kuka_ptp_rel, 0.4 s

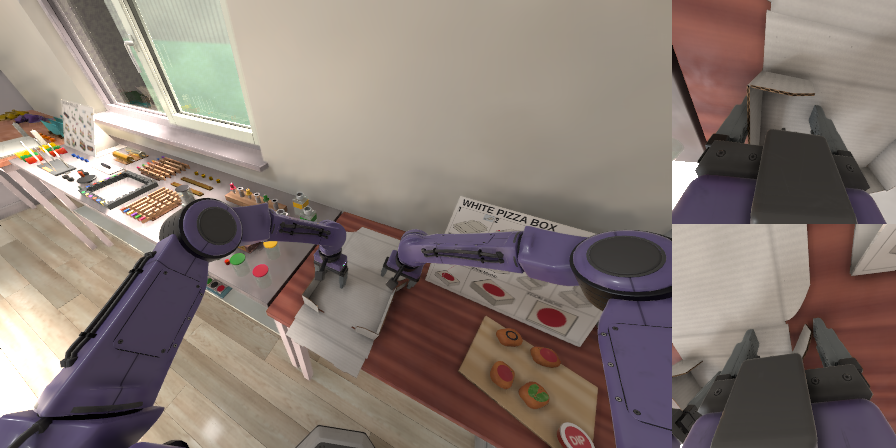R joints 109 22 42 88 -64 -51 91, 580 -140 34, 22 3 -97, -34 -94 -10, 80. L joints 107 3 34 71 -30 -58 35, 566 79 14, 0 -1 -100, -38 -92 0, 80. Torso joints 785. Base. Camera 129 11 667, 73 9 -67, 12 -99 0

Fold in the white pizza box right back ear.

R: PTP_REL {A1 -6.36, A2 -4.03, A3 5.95, A4 -11.13, A5 11.98, A6 -6.42, A7 -7.60}
R: GRIP(57.8)
L: PTP_REL {A1 -0.04, A2 0.01, A3 0.01, A4 -0.06, A5 0.01, A6 -0.03, A7 -0.03}
L: GRIP(80.1)
